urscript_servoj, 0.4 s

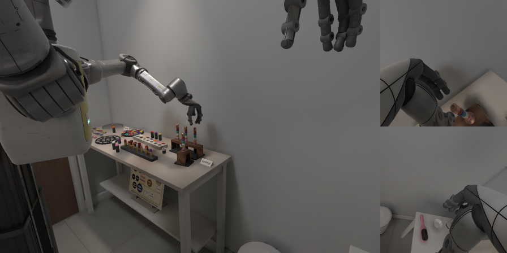R joints 26 125 -5 120 111 -59 34, 500 -454 1338, 0 0 -100, 100 0 0, 104, tips 9 -10 133, 25 112 135, 7 113 135, -11 113 131. L joints 80 72 -98 121 42 -67 105, 647 300 1010, 0 -1 -100, -93 -36 0, 32, tips 14 -25 134, 25 -74 136, 7 -73 135, -11 -43 71. Torso joints 783. Base. Camera 169 -697 1298, 39 88 -27, 91 -42 -2
servoj([0.4487, 2.1853, -0.0951, 2.0950, 1.9323, -1.0354, 0.5900]) # right
rq_move(0) # right
set_thumb([0.009, -0.010, 0.133]) # right
set_index([0.025, 0.112, 0.135]) # right
set_middle([0.007, 0.113, 0.135]) # right
set_ring([-0.011, 0.113, 0.131]) # right
servoj([1.3938, 1.2538, -1.7141, 2.1102, 0.7389, -1.1650, 1.8367]) # left
rq_move(175) # left
set_thumb([0.014, -0.025, 0.134]) # left
set_index([0.025, -0.074, 0.136]) # left
set_middle([0.007, -0.073, 0.135]) # left
set_ring([-0.011, -0.043, 0.071]) # left
set_torso([0.783])
set_base([0.000, 0.000, 0.0000])

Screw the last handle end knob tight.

servoj([0.4503, 2.1857, -0.0965, 2.0954, 1.9327, -1.0351, 0.5900]) # right
servoj([1.3991, 1.1732, -1.6798, 2.0875, 0.8342, -1.3917, 2.0703]) # left
rq_move(198) # left
set_thumb([0.015, -0.030, 0.134]) # left
set_index([0.025, -0.071, 0.136]) # left
set_middle([0.007, -0.071, 0.135]) # left
set_ring([-0.011, -0.043, 0.072]) # left
set_base([0.000, 0.000, -0.0003])
